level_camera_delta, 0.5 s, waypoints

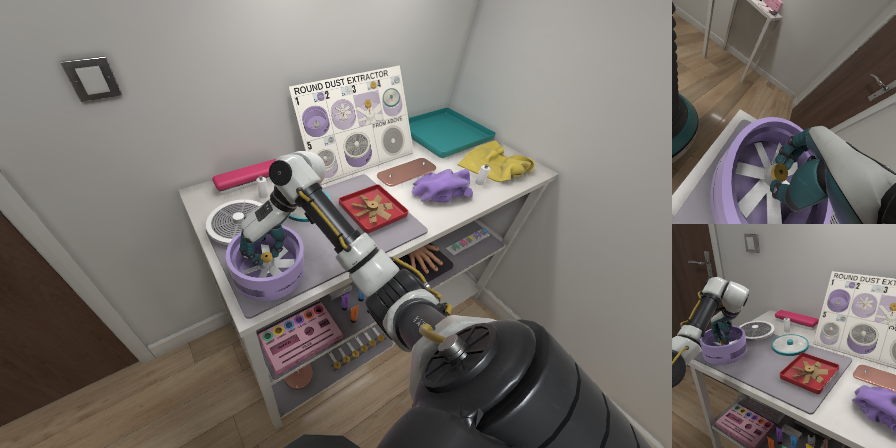R -137 561 471, 0 100 1, -91 0 -42, 22, tips 15 28 124, 24 65 125, 7 64 125, -10 40 66, -21 39 59. Base. Head -47 42. Camera 1425, 3 69 72, 100 -4 0

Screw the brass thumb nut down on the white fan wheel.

R501500500500550500483t500510497i499494499m500494498r500500498l500500499 B500500500 E501500
